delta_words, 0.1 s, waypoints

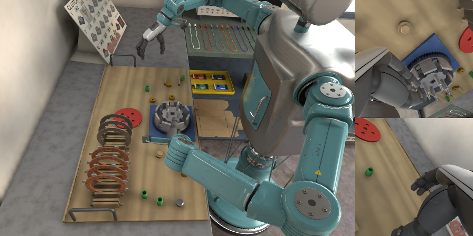R -65 581 945, 0 100 0, -89 0 -46, 79, tips 15 0 124, 24 94 125, 6 94 125. L 36 583 536, -3 0 100, -10 -99 -1, 4, tips 15 -33 125, 15 -61 126, 7 -44 74. Base. Camera 1552, 6 72 69, 100 -8 0

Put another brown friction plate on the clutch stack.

R down 1 open 1t500500500i500500500m500500500 L left 10 up 30 near 20 tipnear 9 ccw 1 tipleft 2 open 1t500499500i501500500m500500500 B500500500
